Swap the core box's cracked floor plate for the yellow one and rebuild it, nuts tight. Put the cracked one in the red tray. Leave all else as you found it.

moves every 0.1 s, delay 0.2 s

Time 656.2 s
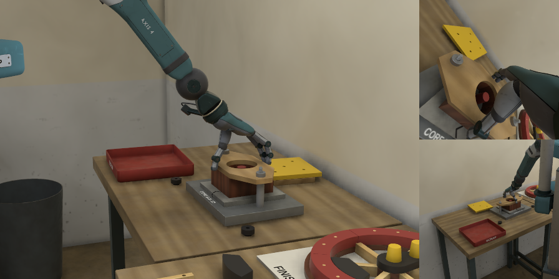C514 R519601601508599485593498535096t515478618i521615619m504616620e430485585

R499500499i500500499
Rm501500500
Rt500503501i500501499m500499500
Rt500504501i500498501m500497500
Rt500508502i500496502m500495501
Rt500508502i500494502m500494501
Ri500495502
hold
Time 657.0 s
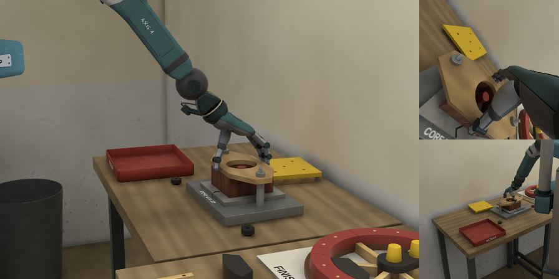C514 R519601601508599485593498535096t515485620i521612620m504612622e430485585

hold
Rt500512503i500493503m500493502
Rt500514504i500491503m500492502
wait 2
Rt501515504
R500499500
R500495500
R500491500
hold
R499496499
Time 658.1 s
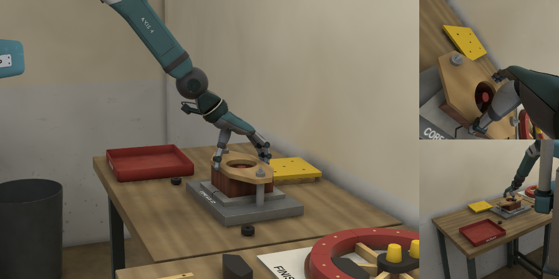C514 R519600601507599485593498535096t515485621i521611620m504611623e430484585

R499499499
hold
hold
R500497500
R500496500t499515503i499493502
R500491500
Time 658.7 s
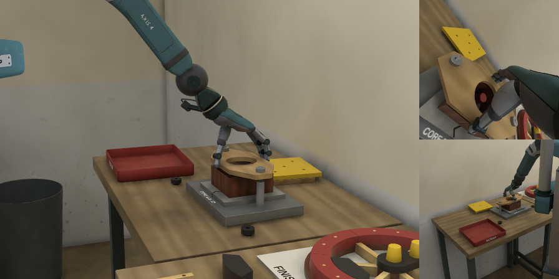C514 R519599601508599485593498536096t515485621i521611620m504611623e430483585

R500487499
R500485499
R500484499
R500480500
R500477500
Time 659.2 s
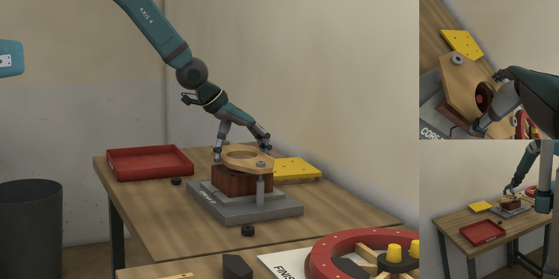C514 R519595601508599485593498535096t515485621i521612620m504612623e429479585

R500483500
hold
hold
R500499500
R497499498
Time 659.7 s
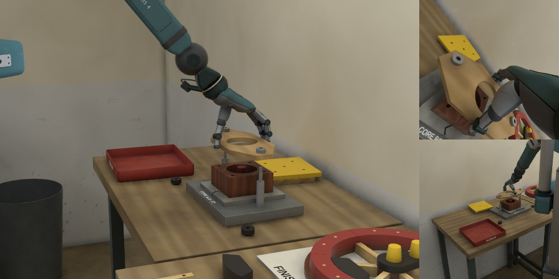C514 R519587601508599485593498535096t515485621i521612620m504612623e427473585

R485499487500501500500
R472499475500503500500
R463499466500505500500
R458499462500506500500
R457499461500506500500
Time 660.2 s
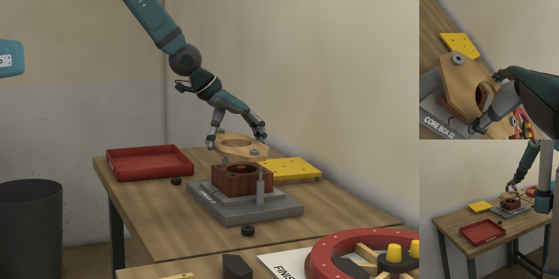C514 R514587596508599485594498534096t515486621i521612620m504612623e426468583

R457500460500507501500
R457502460500507501500t498514503i501492503m501491502
R458507461500507501500
R463520465500507501500
R470534471500506501500
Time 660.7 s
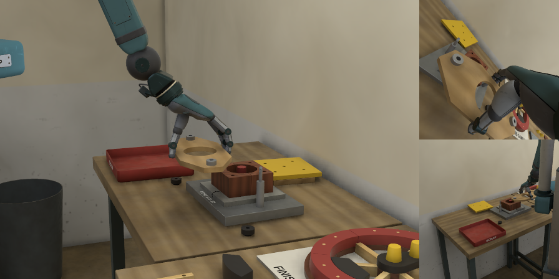C514 R492587577506599485597498522096t515485621i521612620m504612623e421457574

R481547481
R491553490499502500500
R497556496
R499554499
R500539500500500500500t500514503i499492503m499491502
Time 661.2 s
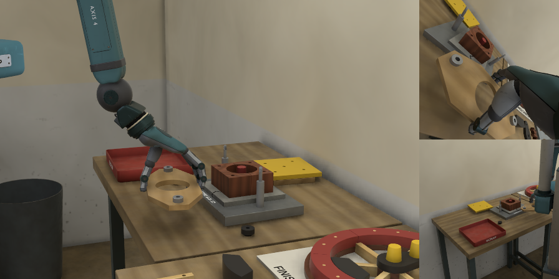C514 R479606565504599484599498514096t514486621i522612620m505612623e426468567

R500522500
R500508500
hold
hold
R500500500t501510502i500494502m500493501
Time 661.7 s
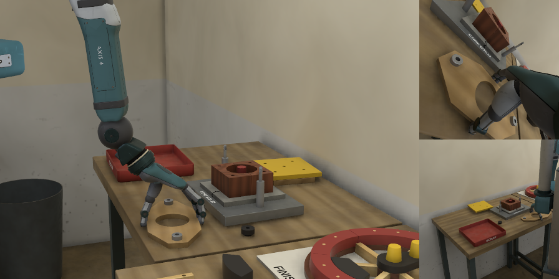C514 R478623564504599484599498514096t514486621i521612620m504612623e431485566

Rt500503501i500498501m500498501
Rt500499499i500501499m500501499
Rt500496498i500503498m500503498
Rt499495497i500505496m500505496
Rt501489494i500510493m500509493
Rt502491495i500506496m500507495
Rt500494497i500502499m500504497
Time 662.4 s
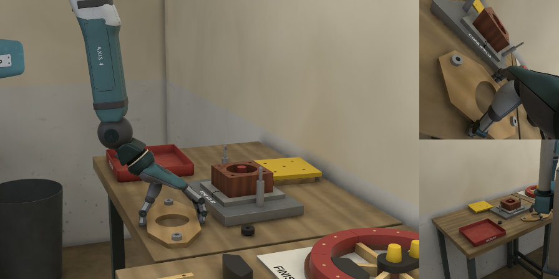C514 R478623564504599484599498514096t514481619i521616617m504616620e431485566

R500498500t500498498
R500490500m500499500
R500482500
R500479500
R500481500
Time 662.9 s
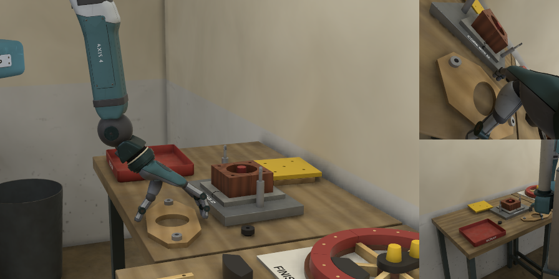C514 R479621564504599484599498514096t515473614i521620615m504621616e431483566

R499489500
hold
hold
hold
Rt500501501i500500501
Rt500503503i501496504m500498502
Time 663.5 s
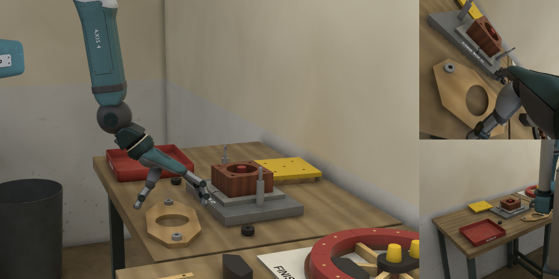C514 R478614565504599484599498514096t515473614i521620615m504621616e429476567

Rt501508506i502491507m501493505
Rt501512507i502487508m502489507
Rt501512506i502489506m502488507
hold
Rt500504502
Rm500498501
